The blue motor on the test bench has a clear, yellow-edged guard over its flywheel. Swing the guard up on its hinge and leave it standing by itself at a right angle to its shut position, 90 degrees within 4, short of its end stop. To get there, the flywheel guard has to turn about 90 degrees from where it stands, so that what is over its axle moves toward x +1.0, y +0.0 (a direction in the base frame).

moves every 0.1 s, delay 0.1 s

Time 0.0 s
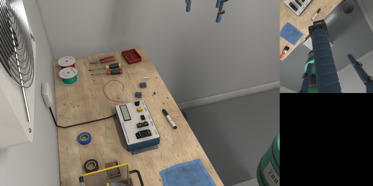C543 R565596461500600500470500596128e668525387

hold
R499504496501500501500
R497510490502499503493
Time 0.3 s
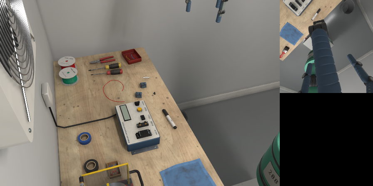C543 R565596461500600500471500596128e668525387

R495518481503498505500
R493525473505497508491
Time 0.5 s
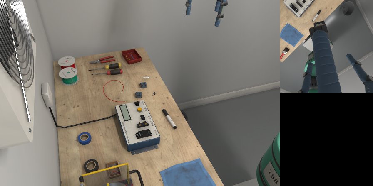C543 R564599459497600502470497595121e670525385

R491531468506496510500
R490534464506496511495
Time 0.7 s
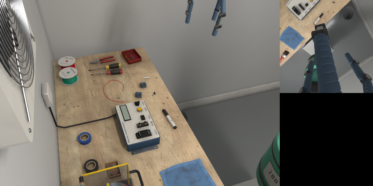C543 R562606452491599506468491594115e675525381

R488537463505495512500
R488537462505495513494
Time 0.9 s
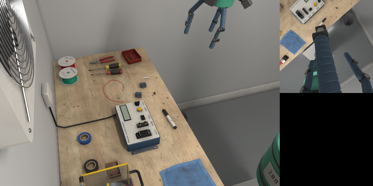C543 R560613445483598510466485593110e682526378

R489536462504495513500
R488536462503494513495
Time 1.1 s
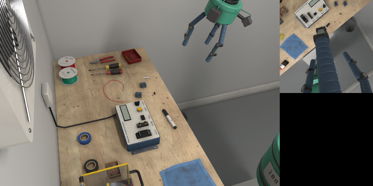C543 R557621437474596513464478591104e688527375

R487537462503494513500
R488537462502494513495
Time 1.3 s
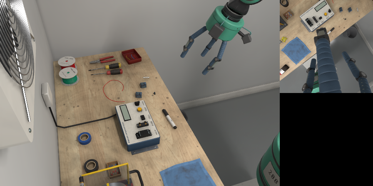C543 R554629429465593515463472588098e694528373

R488536462502494514500
R486536462501494514494
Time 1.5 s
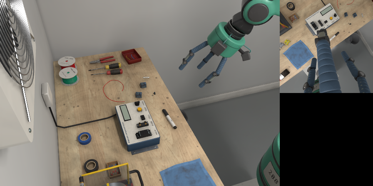C543 R552637421456589515462467586093e698530373

R486536461500494514500
R486537462500494514495
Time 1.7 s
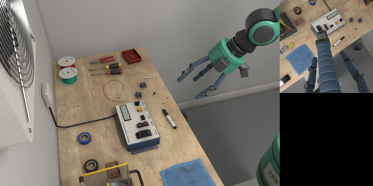C543 R549645412447584514462462584087e701532374

R486537462500494514500
R486536461499494514495
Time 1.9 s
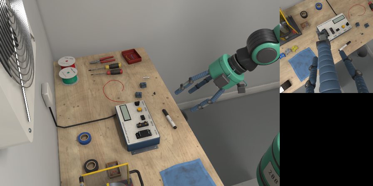C543 R546653405439578512463458583082e702533375

R484536462498494513500
R483536461498494513494
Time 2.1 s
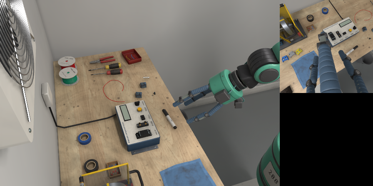C543 R543660397431572509464454581077e699535377

R483536459498494514500
R482536458498494514495
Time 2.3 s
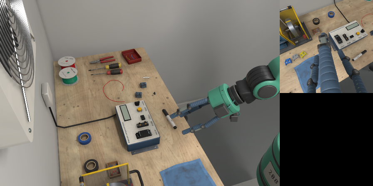C543 R539668390424565506465452580070e693536379

R481536459497493514500
R480536461496493514494
